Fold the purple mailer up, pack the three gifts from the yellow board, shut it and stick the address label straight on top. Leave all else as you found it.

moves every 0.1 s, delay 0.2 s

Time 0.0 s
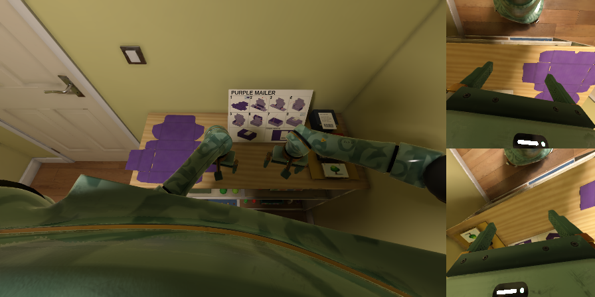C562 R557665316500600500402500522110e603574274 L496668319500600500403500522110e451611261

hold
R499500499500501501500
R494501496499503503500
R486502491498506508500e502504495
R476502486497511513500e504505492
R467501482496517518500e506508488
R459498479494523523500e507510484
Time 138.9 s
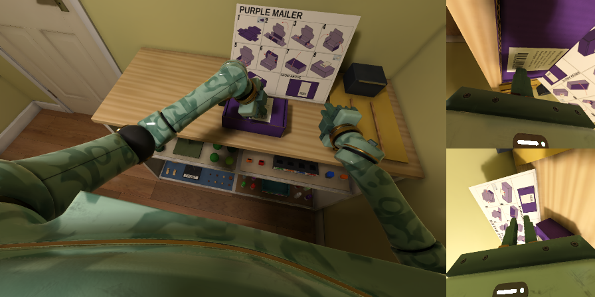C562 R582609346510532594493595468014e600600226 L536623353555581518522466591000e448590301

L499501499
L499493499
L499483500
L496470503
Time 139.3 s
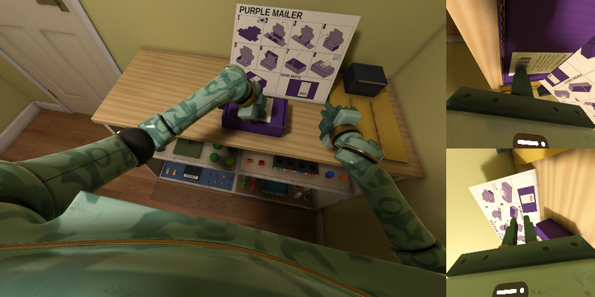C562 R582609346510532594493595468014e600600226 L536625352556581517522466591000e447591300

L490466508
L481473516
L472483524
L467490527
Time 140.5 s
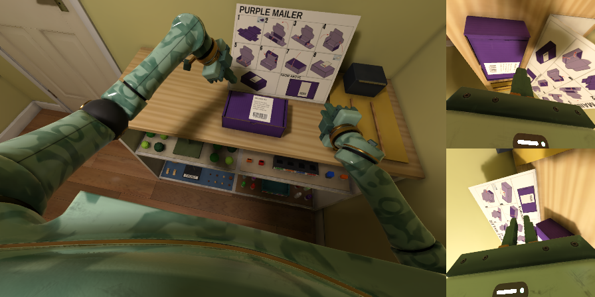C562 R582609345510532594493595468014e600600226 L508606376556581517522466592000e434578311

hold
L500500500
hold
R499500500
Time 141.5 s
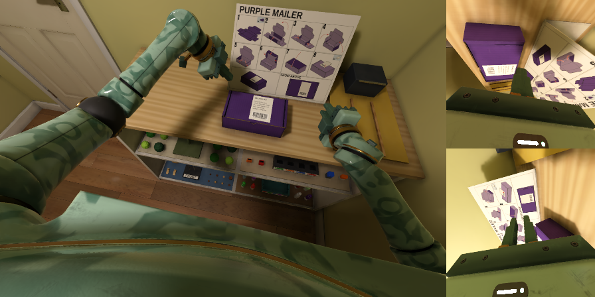C562 R582609345510532594492595468014e600601226 L506605377555581517522466592000e433578311

R501492492500500500520 L491489496500500500540
R501495495 L494493498
R500497497 L497496499
hold
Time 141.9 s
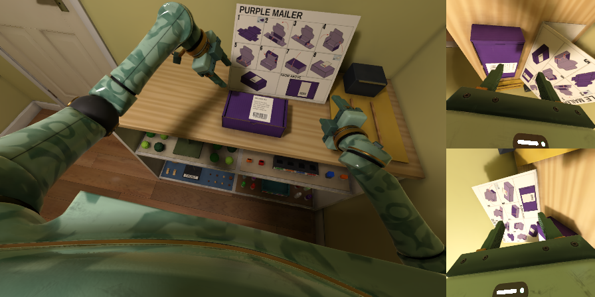C562 R582606342510532594492595468070e602600224 L502601376555581517521466592070e429577311

hold
hold
hold
hold
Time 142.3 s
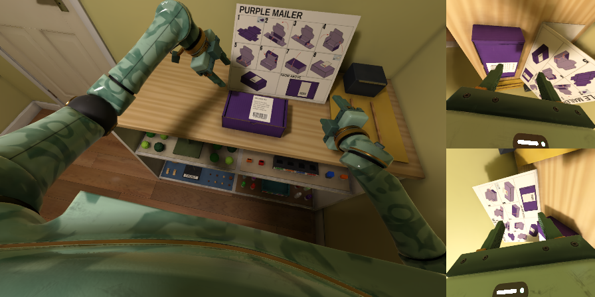C562 R582606341510532594492595468070e602599223 L502601376555581517522466592070e429577311

hold
hold
hold
hold
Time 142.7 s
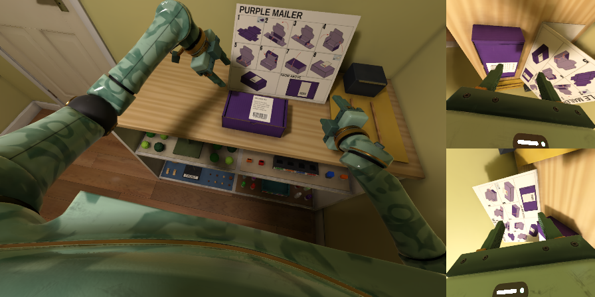C562 R582606341510532594492595468070e602599223 L502601376555581517522466592070e429577311

hold
hold
hold
hold
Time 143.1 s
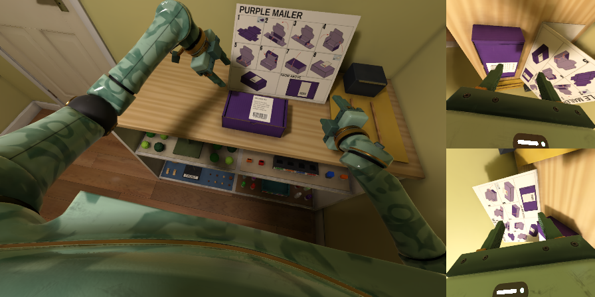C562 R582606341510532594492595468070e602599223 L502601376555581517522466592070e429577311

done
